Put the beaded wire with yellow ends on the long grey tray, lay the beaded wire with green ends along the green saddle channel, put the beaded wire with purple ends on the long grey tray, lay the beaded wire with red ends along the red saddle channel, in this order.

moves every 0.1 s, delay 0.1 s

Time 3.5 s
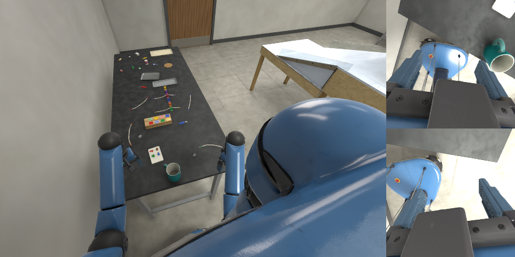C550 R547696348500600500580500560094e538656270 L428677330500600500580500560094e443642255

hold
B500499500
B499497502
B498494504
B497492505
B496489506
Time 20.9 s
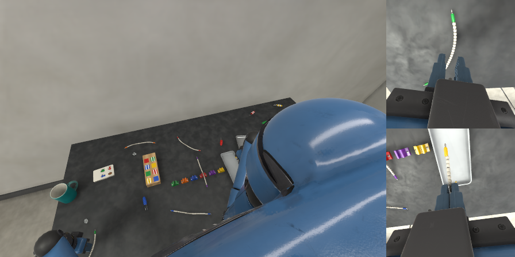C550 R568695348499600500596501529005e540656275 L385720259500600500600500503020e448656210

R509503501
hold
hold
hold
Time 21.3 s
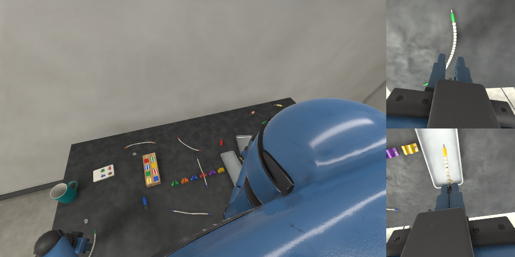C550 R573697348500600500596500529005e541656277 L385720259500600500600500503020e448656210

hold
hold
hold
R499507504
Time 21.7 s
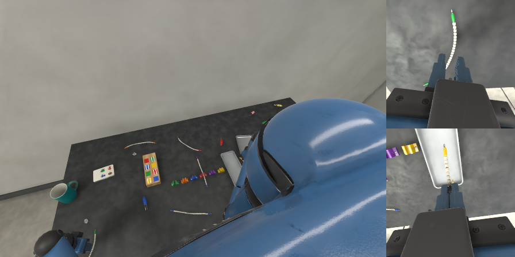C550 R573697348500600500596500529005e541656277 L385720259500600500600500503020e448656210

R498515510
R495520519500501500500
R493522525
R492523527
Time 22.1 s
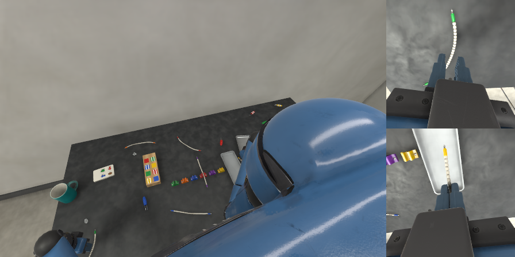C550 R572702353500600500596500529005e542655280 L385720259500600500600500503020e449656211

R492524526
R493525522
R495525518
R497523512
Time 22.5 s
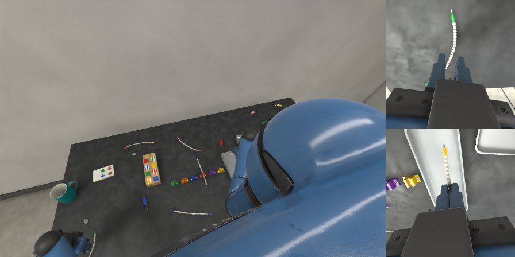C550 R569713364500600499596500529005e544654288 L385720259500600500600500503020e448656210

R498521506
R499520503
R499519502
R500517502
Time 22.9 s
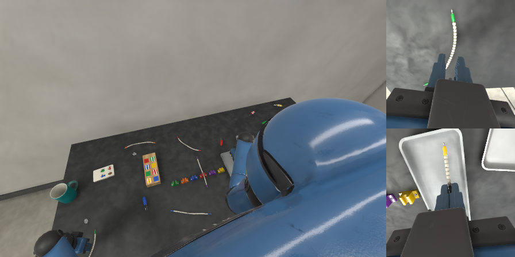C550 R568724368500600500596500529005e545653292 L385720259500600500600500503020e449656210

R500514502500500500512
R500508501
hold
hold
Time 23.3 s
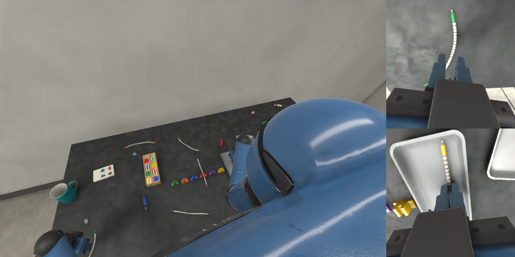C550 R567730368500600500596500529013e545653294 L385720259500600500600500503020e449656210

hold
hold
R500490500
R498478500
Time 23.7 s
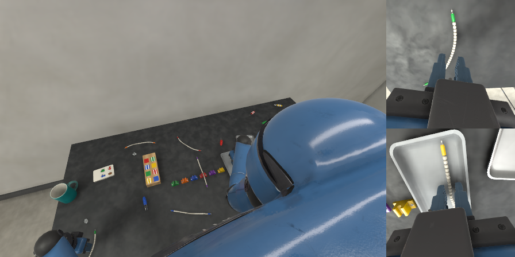C550 R567730368500600500596500529017e545653294 L385720259500600500600500503020e449656211

R489470499500500500503
R478469497
R463480495
R452492495
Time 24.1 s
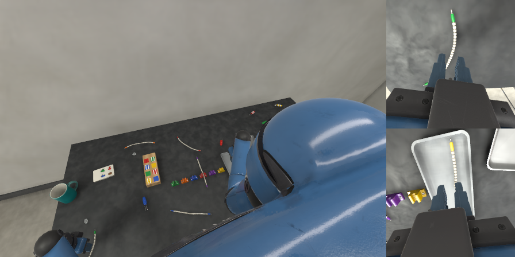C550 R562718368500600500596500529017e543654290 L385720259500600500600500503020e448656210

R447499494
R446500494
R446500493
R447499494
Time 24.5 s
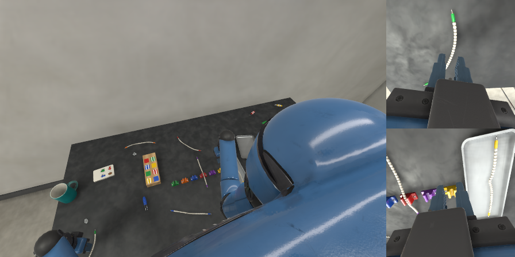C550 R540716365501600500596499529020e539655285 L385720259500600500600500503020e449656210

R448501494
R451504494
R465509496
R481513498
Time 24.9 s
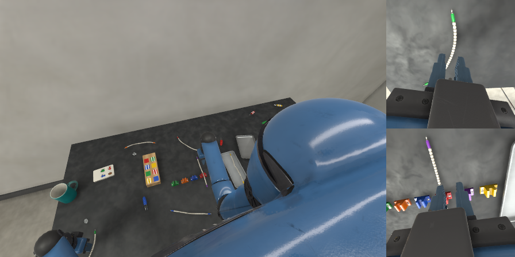C550 R518716362501600500596499529020e536655285 L385720259500600500600500503020e449656211

R493509499
R499503500
hold
hold
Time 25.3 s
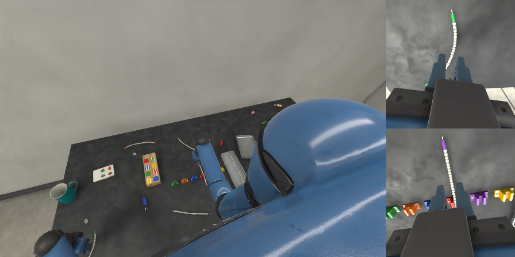C550 R513720362500600500596500529020e535655285 L385720259500600500600500503020e449656210

L501507500500501500500
L502515499500502500500
L502519499500502500500
L502519500500502500500
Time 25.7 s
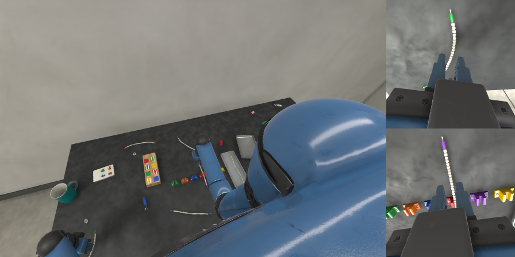C550 R513720362500600500596500529020e535655285 L386723259500600500600500501020e449656210

L502517500
L501513500
L500507500
hold
